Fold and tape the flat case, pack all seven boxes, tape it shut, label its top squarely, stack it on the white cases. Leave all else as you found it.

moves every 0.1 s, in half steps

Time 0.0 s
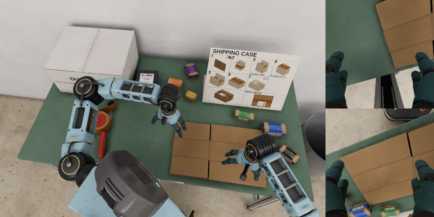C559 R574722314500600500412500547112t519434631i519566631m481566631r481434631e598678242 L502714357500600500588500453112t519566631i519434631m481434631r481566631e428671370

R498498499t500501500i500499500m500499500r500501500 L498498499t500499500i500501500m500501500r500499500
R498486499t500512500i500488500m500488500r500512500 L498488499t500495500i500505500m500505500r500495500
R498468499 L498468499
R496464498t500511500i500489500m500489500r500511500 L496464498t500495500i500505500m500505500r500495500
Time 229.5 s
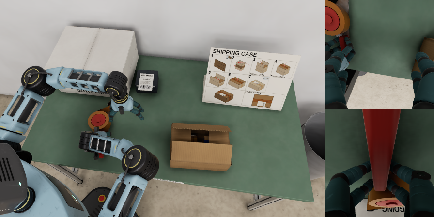C559 R420757360498590544400500496015t518485630i519516631m481516631r481485630e480672302 L457708366500600500600500507112t519566631i519434631m481434631r481566631e382663376

R499486497e506500497 L472466528
R499468497e515502492 L443432560
R503430495e526488484 L421406585
R506392492501498498500 L411398596e426462506
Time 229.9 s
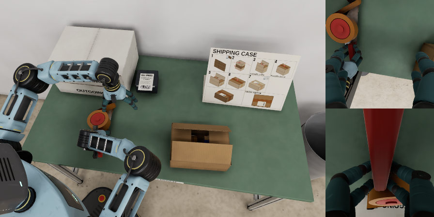C559 R420750360498590543400500496015t518485630i519516631m481516631r481485630e481671301 L449698376501600500600499507112t519566631i519434631m481434631r481566631e376661378

R523370490506486492500 L408396596e429448497
R540360485510470485500 L413398592e439442488
R561370478515454476500 L434420569
R578384469516446470500 L457448543
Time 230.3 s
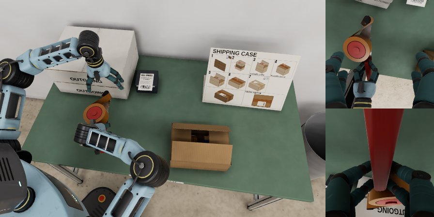C559 R427730358498588547403509479015t518485630i519516631m481516631r481485630e488661294 L436683390501600499600499506112t519566631i519434631m481434631r481566631e365653377

R589398461518442466500 L478474520
R591404455519440465500
R593408452518440462500
R592410447518440462500
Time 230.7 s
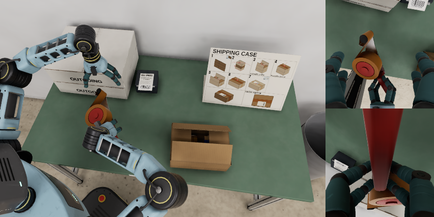C559 R442715351499584554419531451015t518485630i519516631m481516631r481485630e500652278 L434682392500600500600500506112t519566631i519434631m481434631r481566631e363652377

R591410444517440459500
R591412439517442459500e552488362 L499498497
R590412437518444457500e545500359
R590412437518444457500e538512355
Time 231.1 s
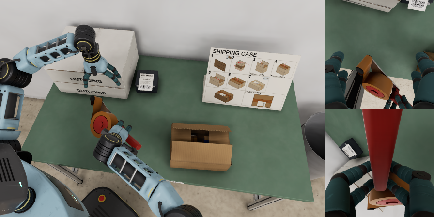C559 R457701342499579561448552432015t518485630i519516631m481516631r481485630e509650256 L434681392500600500600500507112t519566631i519434631m481434631r481566631e363652377

R600412449516446457500e529526364
R610418468515446454500e522536381
R621428498515448454500e515540415
R628438527515448454500e512536447 L504502497501496498500t500494500i500507500m500506500r500494500
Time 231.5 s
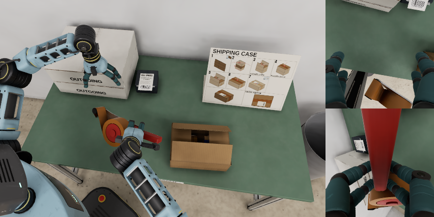C559 R475688338499574567485566427015t518485630i519516631m481517631r481485630e514654237 L435681391500600500600500507112t519566631i519434631m481434631r481566631e364652377

R630448549516450452500e508526477 L526512484499478488500t500488500i500513500m500512500r500488500
R628456558517452450500 L552524471499456477500t500488500i500512500m500512500r500488500
R625460559518452449500 L573534457494436468500t500489500i500512500m500511500r500488500
R624460556518454449500 L583540449491426461500t500490500i500510500m500511500r500489500
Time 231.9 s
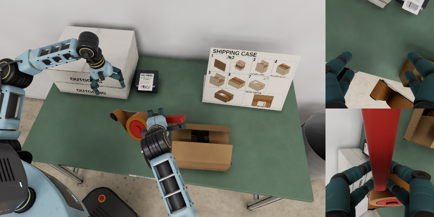C559 R495681348499569573525571434015t518485630i519516631m481517631r481485630e515658234 L443685387512599501594488531087t519552631i519449631m481447631r481552631e364653377

R622460551518454449500 L590544446486422459500t500492501i500512501m500512501r500488501
R621460546519456447500t501525487i500461473m500461474r500536477 L592544447479420457500t500497500i500504500m500503500r500497500
R618460542518458444500 L594544446475420457500t500494500i500510500m500509500r500491500
R616460537518458444500 L594546446471422456500t500484499i500523498m500523498r500477498
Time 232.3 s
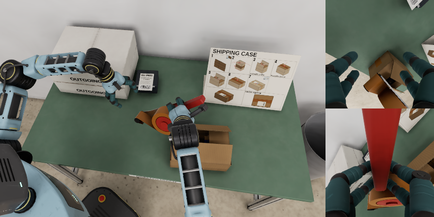C559 R515675356499562578560563451015t519485630i519516631m481516631r481485630e516661238 L459693379533594501567475570069t519544631i519458632m481457632r481543632e365656378

R614460533516460443500 L592546445467424455500t500496500i500505500m500506500r500494500e516518504
R611460529517460441500e502508535 L592546445463428455500t500505500i500492500m500494500r500507500
R610460524517462441500 L592546445458430455500t500510500m500487500r500514500
R609460521518462440500 L592546447454434455500
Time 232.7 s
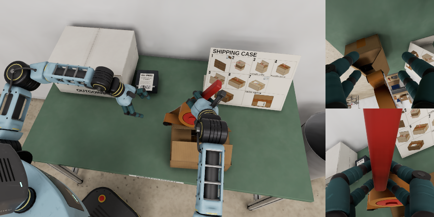C559 R534669361499555583587542473015t519485630i519516631m481516631r481485630e516663243 L475700371554584502527481594071t519545631i519457632m481457632r481543632e369658379

R608460518518464440500 L583542449454440458500
R608460518517466439500 L571536456460450465500
R607460516518468437500 L545522470473468474500
R599462514517470439500 L521512482483484484500
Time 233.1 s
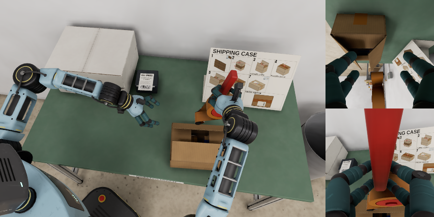C559 R552663364499548588599512495015t519485630i519516631m481516631r481485630e516664252 L487706364568574502500498600075t519546631i519455632m481455631r481546631e374662379

R568472509512480456500 L505502491493494492500
R534484504507490474500
hold
hold
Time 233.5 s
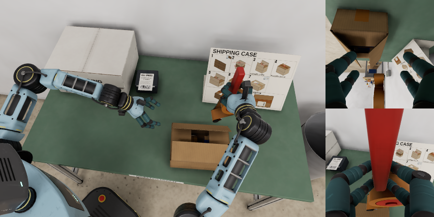C559 R559661365500544590600497502015t519485630i519516631m481516631r481485630e514664259 L487706364569572501498500600075t519546631i519455632m481455631r481546631e374662379

R496494498501500498500
hold
hold
hold
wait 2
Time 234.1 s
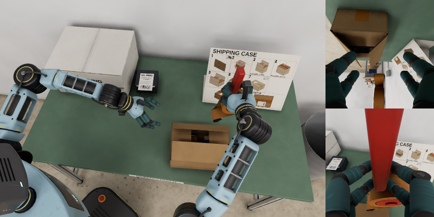C559 R559661365500544590600497502015t519485630i519516631m481516631r481485630e514664259 L487706364569572501498500600075t519546631i519455632m481455631r481546631e374662379

R492496498 L496498500
R489496499
Rt500524488m500461473
hold
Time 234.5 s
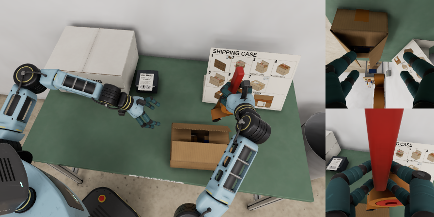C559 R558661365500544590600497502015t519485630i519516631m481516631r481485630e514664258 L487706364569572501498500600075t519546631i519455632m481455631r481546631e374662379

hold
hold
B502496497
B507485489
B513471479
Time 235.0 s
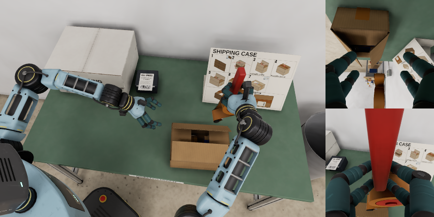C559 R561660362501544590600496500015t519485630i519516631m481516631r481485630e517664256 L490706363570572500500500600075t519546631i519455632m481455631r481546631e378662378

B517461472
B518459471
B515466475
B509479485
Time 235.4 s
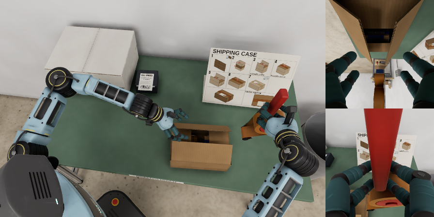C559 R590662342508544589600498492015t519485630i519516631m481516631r481485630e533664241 L519707348568573495508500600075t519546631i519455632m481455631r481546631e405662374

hold
hold
hold
hold
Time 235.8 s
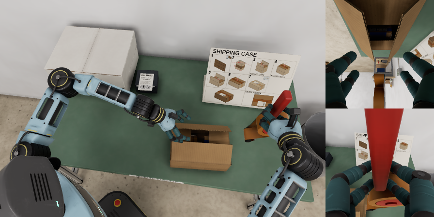C559 R588660341509544589600496492015t519485630i519516631m481516631r481485630e535664239 L518705348569572494509500600075t519546631i519455632m481455631r481546631e407662374

hold
hold
hold
hold
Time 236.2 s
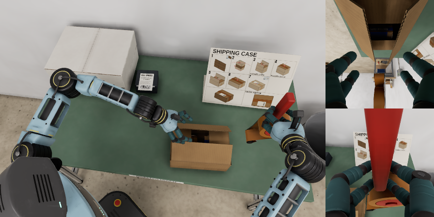C559 R590661340509544589600497491015t519485630i519516631m481516631r481485630e535664239 L520706347569572494509500600075t519546631i519455632m481455631r481546631e408662374

hold
hold
hold
R496550503501498498500 L498508499500498500500
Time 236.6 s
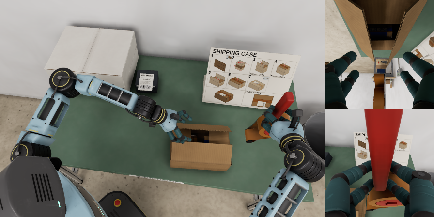C559 R590661340509544589600497491015t519485630i519516631m481516631r481485630e535664239 L519706347569572494509500600075t519546631i519455632m481455631r481546631e408662374

R494600508501496498500 L496520500
R494632508 L497544501500496500500
R490632506 L497564501
R485622503 L498582499
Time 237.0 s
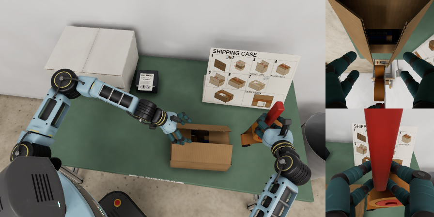C559 R590679342508544590600496493015t519485630i519516631m481516631r481485630e537673235 L519712347569572495507500600075t519546631i519455632m481455631r481546631e409665374

R479610500 L496592498
R473592499 L495592497e512540502
R470576498 L494584499e511536501
R468562497 L494568499e509530500
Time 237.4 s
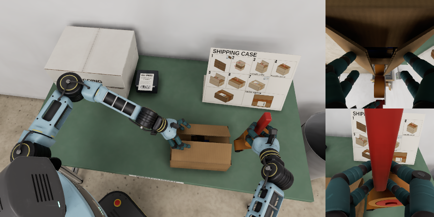C559 R586695342508543590600496493015t519485630i519516631m481516631r481485630e538681230 L519726347569572495507500600076t518546631i519454631m481455631r481546631e410671374

R465552497 L496554500e506528501
R453536500 L496538500e507520499
R436520502 Lt501500500e505510498
R427506505t500523489i501461472m501461473r501536476e500490470 Li500499500
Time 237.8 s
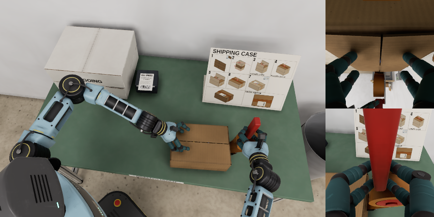C559 R580703342508544590600496493015t518485630i519516631m481516631r481485630e537683226 L519731347569572495507500600073t518545631i519456631m481455631r481546631e411673374

R427496505e500482475
R446482503t500526488i501463475m501461473r501536477 L497510501500500500500
R467466503500498504500t501527487i501466477m501461473r501536477 Li500498500
R481450501 Lt502501500i500497500
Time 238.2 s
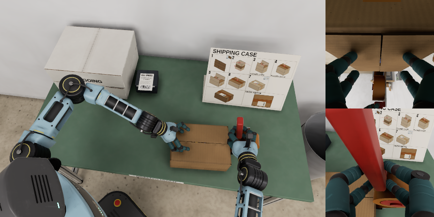C559 R572701342509543590600494493015t517481632i519512629m481516630r481484631e537680222 L519732347569572495507500600073t518545631i519456631m481455631r481546631e411673374

R490440502t501529486i501468479m501462475r501537476
R496436503500500504500
R504440502501500503500 Li500497500
R512448502500500500500 Li500496500
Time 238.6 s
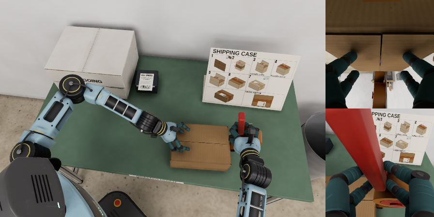C559 R572692342509544590600493493015t517481632i519512628m481516629r481484631e537677222 L519732347569572495507500600073t518545631i519456631m481455631r481546631e411673374

R519460503499500497500 Lt501502500
R504472505499500493500i500468480m500463476r500538475
R482484504499500488500t501529485i500467479r500538474
R457492504500500487500 Li500495500
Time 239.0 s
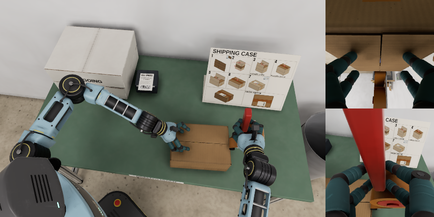C559 R573688343511544589599489493015t518483631i519514630m481515629r481484631e537675224 L519732347570572495507500600073t518545631i519456631m481455631r481546631e411673374

R441496505499500488500i500465477
R427498505 Lt502503500
R418500506499500497500
R413500506500500500500 Li500494500
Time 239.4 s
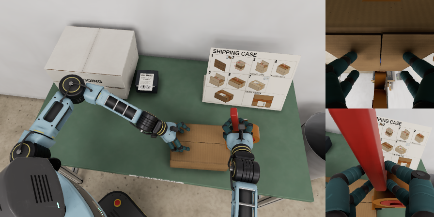C559 R563687343514543589598482493015t517482631i519513629m481517630r481486631e537673221 L519732347570572495507500600073t519545631i519456631m481455631r481546631e411673374

R410502507t502528486i500467479m500461475r500536476
R415506507e498490495 L496502503t501502500
R419506507499498502500e499490502 L499492506
R422506506e499490502 L507478522499502502500
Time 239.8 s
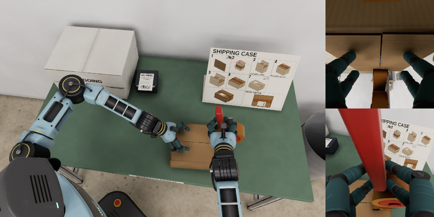C559 R550687344514543589598482493015t518483631i519514630m481516630r481485631e537672219 L519732347569572495507500600078t519546631i519452631m481455631r481546631e411673374

R426506506t500528486i500466478r500537475 L517468545500506500500i500498500
R429506506 L533470583498514499500t499499500i500503500
R430506504 L547480620500520500500
R432506505 L554494637501524498500
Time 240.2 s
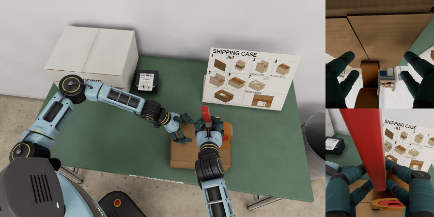C559 R538687345514543589598482494015t518483631i519514630m481516630r481485631e537670220 L524728358568573491513500599078t519547631i519452631m481455631r481546631e412674374

R432506505 L552504634499524497500i500502500
R427506505 L535522593t500499500
R423506505500500504500 L517536550499508497500
R414504504499500506500 L504536518
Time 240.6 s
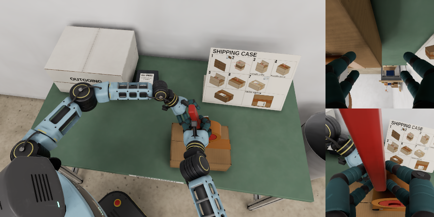C559 R527687346514543589598482494015t518483631i519514630m481516630r481485631e537670223 L531730375567572483524501597076t519546631i519454631m481455631r481546631e418683371

R407504505
R403504508499500506500
R403504508501500507500e498492546 L498510499
R412504508
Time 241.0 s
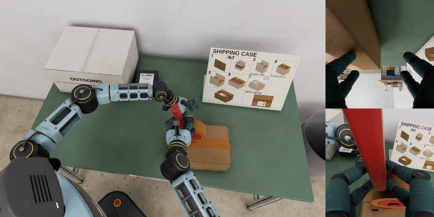C559 R512686347513543589599484493015t518483631i519514630m481516630r481485631e537669229 L531732376568572483524501597076t519546631i519454631m481455631r481546631e419684371

R420504505
R434510506499500497500 Li500501501
R443516506498500490500i500465478r500537474
R452524506497500480500
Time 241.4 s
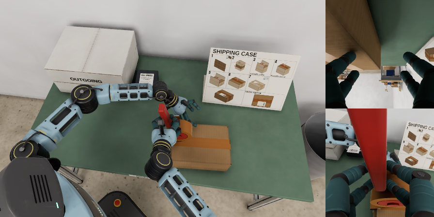C559 R500688348513543589598484494015t518484631i519515630m481516630r481485631e536668236 L531732376568572482524501597076t519546631i519454631m481455631r481546631e419684371

R457520504498500470500
R458518503498500461500 Li500502501
R458516503497500453500
R455520503498500449500t501526487i500463476m500463476r500538473
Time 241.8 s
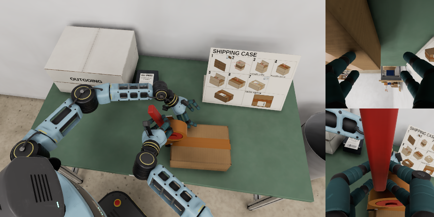C559 R493691349521541589594465494015t518485631i519516631m481516630r481484631e534667244 L531732376567572482524502597076t519546631i519453631m481455631r481546631e419684371

R451524503497500446500 Li500502501
R446528503497500446500
R442532503496500444500t500523488i500460474e452476590 Li500503501
R442536503496500444500e444478593
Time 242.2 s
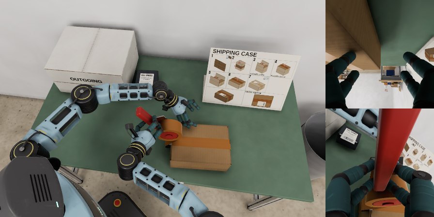C559 R485696349532535588581441495015t519487630i519518631m481515630r481484630e529664257 L531732376568572482524502597076t519546631i519454631m481455631r481546631e419684371

R440538502496500444500e434480594
R442540503496500444500t499521490i500459473m500463475e422474592
R444540502497500446500e411466587 Li500503500
R460544499497500458500e416464569
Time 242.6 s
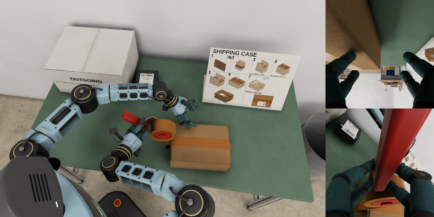C559 R475702350540527587562421496015t519488629i519519632m481515630r481483629e518660272 L531732376568571482524502597076t519546631i519454631m481455631r481546631e419684371

R478550500498500470500e430468551
R492554498499500477500e438474540
R498554499498500483500e444480534
R499540497498500490500e457480522 Li500504501
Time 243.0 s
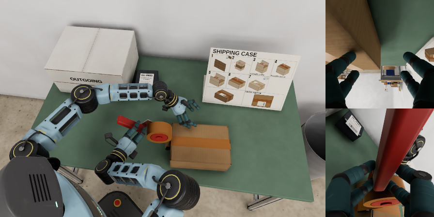C559 R471710350543523587552415496015t519488629i519519632m481515630r481483629e507657280 L531732376568571482524502597076t519546631i519454631m481455631r481546631e419684370

R499524497499500497500e468480513
R496502495501500512500t499519491i500458472m500463474r500538476e488478498 L500504500
R493484496500500525500 L499494497
R496450495500500534500t499520490i500457470 L499472497
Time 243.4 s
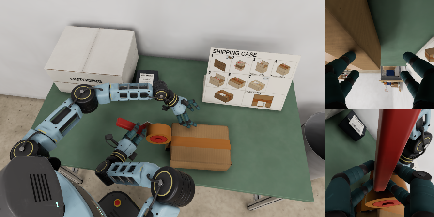C559 R470713350542525587558418496015t519486630i519518631m481515631r481484629e505654280 L531732376567572482524502597076t519546631i519453631m481455631r481546631e419684371

R500416496502500535500 L499450497
R506384494503500533500t500522489i500459472 L497430496i500501500
R510372494503500529500e546454425 L498426495i500498499
R507402495503500520500e533466443 L497446496
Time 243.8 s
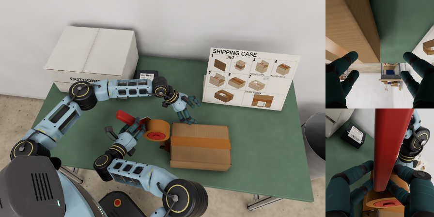C559 R471698350536533587573432495015t519486630i519517631m481515630r481484629e513648270 L531723376568572483524500597073t519546631i519457632m481455631r481546631e418679371

R504442497e518480466 L499470497
Re505490487
R500490500 Li500499500
L499496497
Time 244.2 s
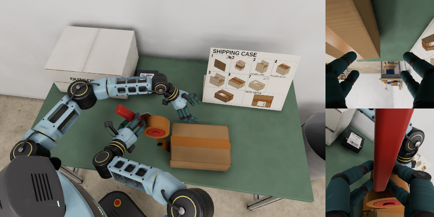C559 R471691350534534588576436495015t519486630i519517631m481515630r481484629e514645266 L531719376567572483524500597075t519546631i519455631m481455631r481546631e418678371

hold
hold
hold
R502500496 L500498496
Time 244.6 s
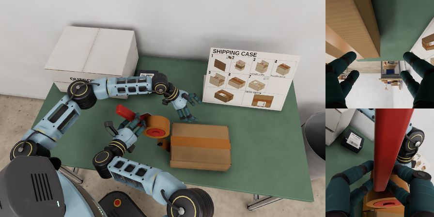C559 R471691350534533588576436495015t519486630i519517631m481515630r481484629e514645266 L531719376567572483524500597075t519546631i519454631m481455631r481546631e418678371

R505500496
hold
L500498496
hold
Ri501459471m501463474r501538477
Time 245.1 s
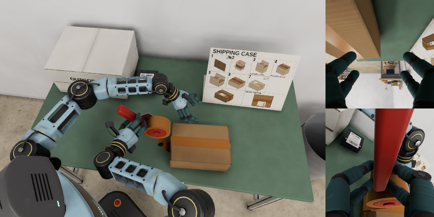C559 R472691350534533588576436495015t519486630i519517631m481515630r481484629e515645266 L531719376567572483524500597075t519546631i519454631m481455631r481546631e419678371

hold
B499501501
B495510507
B487523517
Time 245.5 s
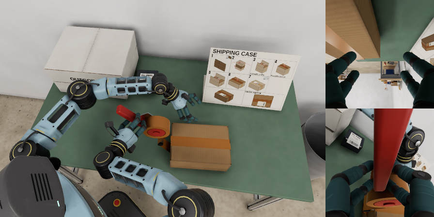C559 R471691350533533588577436495015t519486630i519517631m481515630r481484630e513645267 L530719377567572484523500597075t519546631i519454631m481455631r481546631e416678372

B480534526
B476539530
R488498501499500497500 L489496499 B478538528
B484529521
